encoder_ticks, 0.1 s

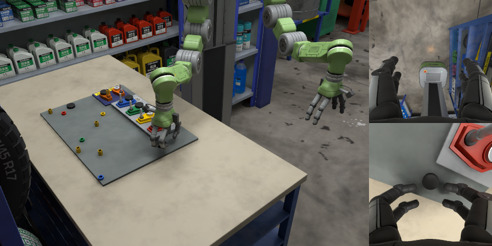R joints 47 -4 54 59 126 139 -43, 381 -525 32, 0 0 -100, -54 84 0, 47, tips 18 -32 131, 18 31 131, -18 31 131, -18 -32 131. L joints -15 30 23 59 122 145 -133, 601 57 76, 0 0 -100, 0 -100 0, 126, tips 18 74 147, 18 -74 147, -18 -74 147, -18 74 147. Torso joints 742. Base. Camera 1335 -1005 826, -72 42 -55, 51 86 -1
2587,2008,2658,2717,3487,3633,1555,47,18,-32,131,18,31,131,-18,31,131,-18,-32,131,1877,2389,2310,2715,3435,3702,534,126,18,74,147,18,-74,147,-18,-74,147,-18,74,147,742,0,0,2048

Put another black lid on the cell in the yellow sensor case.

2588,2008,2654,2719,3491,3628,1557,47,18,-31,130,18,31,130,-18,31,131,-18,-31,130,1877,2390,2309,2714,3436,3701,535,126,18,74,147,18,-74,147,-18,-74,147,-18,74,147,742,0,0,2048
